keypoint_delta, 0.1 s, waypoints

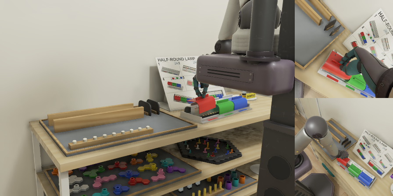R 249 253 1196, 9 100 -4, -64 9 76, 0, tips 15 39 124, 24 53 125, 7 54 125, -10 42 56, -22 42 51. Base. Camera 369, 0 22 98, 100 -1 0

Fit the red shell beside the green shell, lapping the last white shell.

R532516504487502514487499514t501512496i499495498m499495498r500500500l501500500 B500500500
